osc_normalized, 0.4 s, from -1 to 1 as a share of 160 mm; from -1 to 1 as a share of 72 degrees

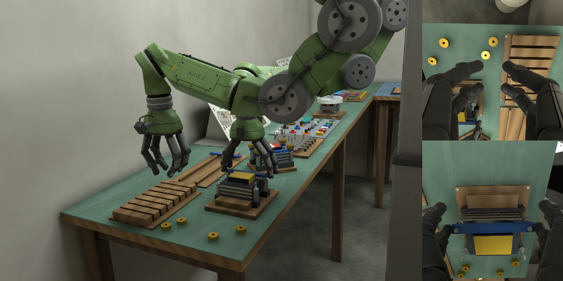R 312 1 83, 0 -1 -100, -100 -1 0, 126, tips 18 -72 147, 18 72 146, -18 71 147, -18 -71 146. L 421 230 153, -1 0 -100, 100 0 -1, 25, tips 18 21 147, 18 -21 147, -18 -21 147, -18 21 147. Base. Camera -119 898 464, 50 -82 -28, -86 -50 -7

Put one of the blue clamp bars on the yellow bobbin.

[0.000, 0.002, -0.037, 0.000, 0.000, 0.000, -1.00, 0.000, -0.050, -0.019, 0.000, 0.051, -0.019, 0.000, 0.083, -0.019, 0.000, -0.083, -0.020, 0.000, 0.000, 0.000, 0.000, 0.000, 0.000, 0.60, 0.000, 0.000, 0.000, 0.000, 0.000, 0.000, 0.000, 0.000, 0.000, 0.000, 0.000, 0.000, 0.000, 0.000, 0.000]
